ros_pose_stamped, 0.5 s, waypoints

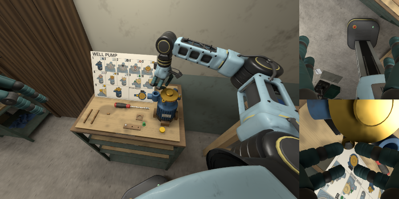R 487 -265 1006, -1 0 -100, -43 90 0, 13, tips 19 -14 109, 19 15 109, -19 14 109, -19 -14 109. L 362 196 1205, 0 0 -100, 0 -100 0, 112, tips 19 66 131, 19 -66 131, -19 -66 131, -19 66 131. Base. Head -24 49. Camera 125 -32 1392, 60 -27 -75, -41 -91 0
right_pose: {position: {x: 0.4870, y: -0.2648, z: 1.0065}, orientation: {x: 0.219, y: -0.976, z: 0.000, w: 0.003}}
right_gripper: {position: 0.0127}
right_thumb: {thumb_x: 0.0186, thumb_y: -0.0144, thumb_z: 0.1095}
right_index: {index_x: 0.0186, index_y: 0.0146, index_z: 0.1093}
right_middle: {middle_x: -0.0186, middle_y: 0.0140, middle_z: 0.1091}
right_ring: {ring_x: -0.0186, ring_y: -0.0139, ring_z: 0.1088}
left_pose: {position: {x: 0.3620, y: 0.1960, z: 1.2053}, orientation: {x: 1.000, y: 0.001, z: -0.001, w: 0.000}}
left_gripper: {position: 0.1117}
left_thumb: {thumb_x: 0.0186, thumb_y: 0.0661, thumb_z: 0.1310}
left_index: {index_x: 0.0186, index_y: -0.0661, index_z: 0.1310}
left_middle: {middle_x: -0.0186, middle_y: -0.0661, middle_z: 0.1310}
left_ring: {ring_x: -0.0186, ring_y: 0.0662, ring_z: 0.1310}
base: {forward: 0.0000, left: 0.0000, turn_left: 0.000}
head: {pan: -0.421, tilt: 0.850}

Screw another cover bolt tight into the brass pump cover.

right_pose: {position: {x: 0.4676, y: -0.2537, z: 1.0066}, orientation: {x: 0.745, y: -0.667, z: -0.002, w: 0.002}}
right_gripper: {position: 0.0129}
right_thumb: {thumb_x: 0.0186, thumb_y: -0.0145, thumb_z: 0.1094}
right_index: {index_x: 0.0186, index_y: 0.0151, index_z: 0.1092}
right_middle: {middle_x: -0.0186, middle_y: 0.0143, middle_z: 0.1093}
right_ring: {ring_x: -0.0186, ring_y: -0.0135, ring_z: 0.1087}
left_pose: {position: {x: 0.3619, y: 0.1959, z: 1.2054}, orientation: {x: 1.000, y: 0.001, z: -0.001, w: 0.001}}
base: {forward: 0.0001, left: 0.0000, turn_left: 0.000}
